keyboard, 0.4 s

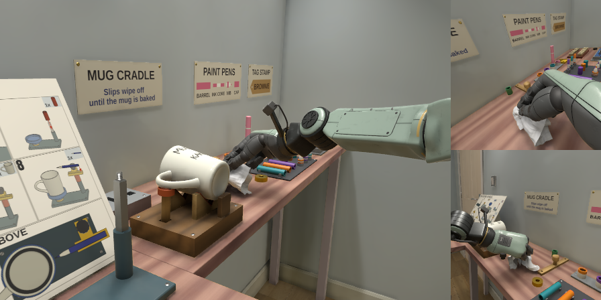R 14 235 808, -76 64 8, 3 -8 100, 0, tips 20 48 149, 30 57 149, 8 63 152, -14 50 69. Base. Camera 299, 1 23 97, 100 -3 0

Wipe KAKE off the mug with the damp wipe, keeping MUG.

> d1 r37 s11 k7 e5 thumb 0 7 -3 index -1 -3 -1 middle 0 -3 -2
